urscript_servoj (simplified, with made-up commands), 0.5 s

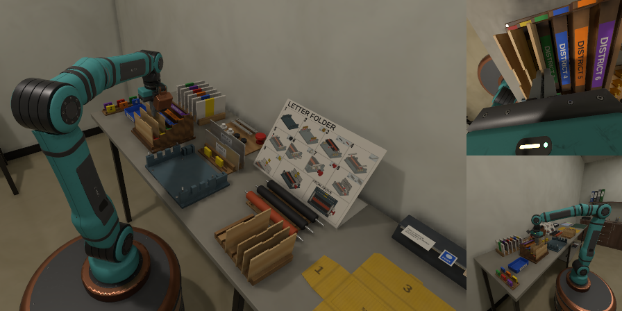R joints -34 -12 115 0 77 129, 445 260 126, 0 0 -100, 100 -8 0, 3. Camera -162 -809 802, 58 56 -59, 72 -69 6
servoj([-0.5947, -0.2139, 2.0134, -0.0005, 1.3440, 2.2450])
rq_move(248)

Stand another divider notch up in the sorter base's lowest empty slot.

servoj([-0.5947, -0.2145, 2.0095, -0.0004, 1.3495, 2.2449])
rq_move(214)
